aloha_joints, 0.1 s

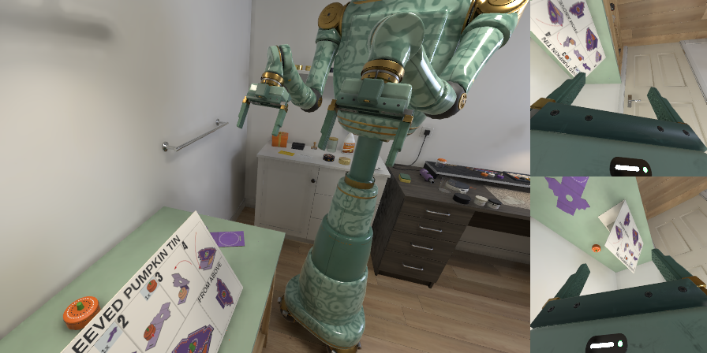R joints 19 -3 -6 103 39 -115 34, 508 -174 487, 49 9 -87, -18 98 0, 110. L joints 41 -4 -15 78 33 -112 57, 598 145 527, 47 5 -88, -10 100 1, 110. Torso joints 738. Base. Camera 1014 281 657, -70 -57 -43, -66 75 7
[0.710, -0.070, -0.269, 1.353, 0.581, -1.958, 0.996, 1.00, 0.339, -0.051, -0.108, 1.806, 0.683, -1.999, 0.601, 1.00, 0.738, 0.000, 0.000, 0.000]

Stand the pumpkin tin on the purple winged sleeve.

[0.713, -0.069, -0.270, 1.347, 0.580, -1.954, 0.995, 1.00, 0.341, -0.051, -0.108, 1.801, 0.682, -1.996, 0.600, 1.00, 0.738, -0.010, -0.043, 0.083]
